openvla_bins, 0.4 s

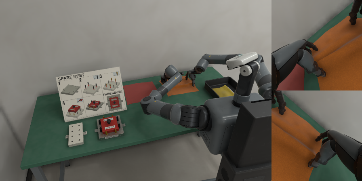R 437 -73 1700, 5 81 58, -24 -56 79, 55, tips 16 -3 124, 28 95 125, 6 44 75, -13 40 67. L 244 -38 1667, 5 81 58, 25 55 -80, 56, tips 17 3 124, 28 -95 125, 6 -44 75, -13 -40 67. Base. Camera 1778, -6 -82 -58

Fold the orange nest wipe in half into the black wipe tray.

128 128 128 128 128 128 149 128 129 128 128 127 128 128 128 128 128 128 128 128 125 125 127 128 128 150 128 128 127 128 128 128 128 128 128 128 128 128 128 128 128
